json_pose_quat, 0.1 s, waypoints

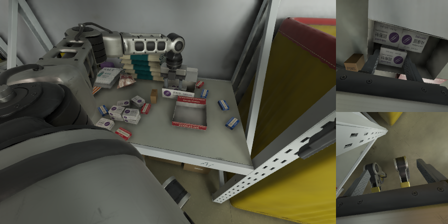R 330 -87 728, 0 0 -100, 0 -100 0, 110. L 469 417 552, 0 0 -100, 54 -84 0, 55. Base. Head 47 46. Camera 95 59 921, 48 51 -72, 73 -69 0
{"right": {"position": [0.330, -0.087, 0.728], "rotation": [0.000, -1.000, 0.000, 0.000], "gripper": 0.110}, "left": {"position": [0.469, 0.417, 0.552], "rotation": [0.002, 0.960, 0.282, -0.002], "gripper": 0.055}, "base": [0.000, 0.000, 0.000], "head": [0.814, 0.799]}

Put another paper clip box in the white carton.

{"left": {"position": [0.469, 0.418, 0.539], "rotation": [0.000, 0.959, 0.285, 0.000], "gripper": 0.051}, "head": [0.802, 0.797]}
